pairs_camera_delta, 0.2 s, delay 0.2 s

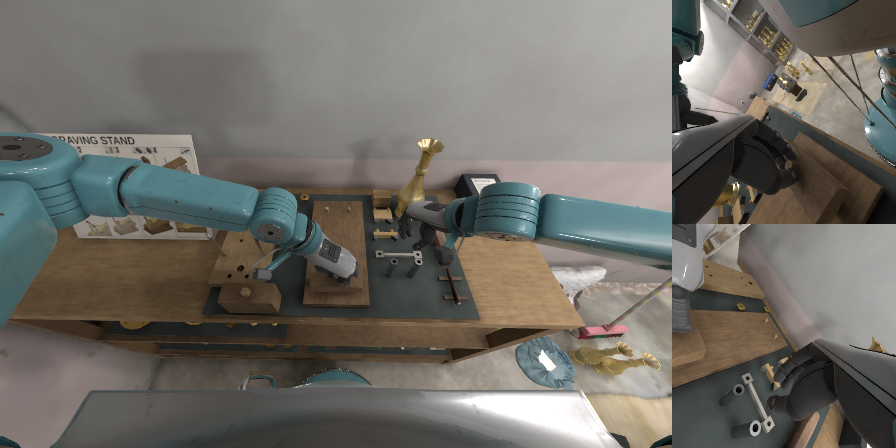R 174 35 513, 0 62 79, -41 -72 56, 20, tips 15 30 125, 24 65 126, 6 64 125. L 1 115 507, 1 47 88, -96 -23 13, 9, tips 15 -34 124, 24 -59 126, 6 -57 125. Base. Head 0 52. Camera 579, 0 -61 -79

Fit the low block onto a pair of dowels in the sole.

R: position x=+0 y=+0 z=+0 grip=-1 thumb thumb_x=+0 thumb_y=+0 thumb_z=+0 index index_x=+0 index_y=-1 index_z=+0 middle middle_x=+0 middle_y=-1 middle_z=+0 | L: position x=+1 y=+2 z=+3 rotation rx=-1.3 ry=+1.6 rz=-0.1 grip=-9 thumb thumb_x=+2 thumb_y=-14 thumb_z=-5 index index_x=-2 index_y=+10 index_z=-3 middle middle_x=+0 middle_y=+6 middle_z=-3 | base forward=+0 left=+0 turn_left=+0.0
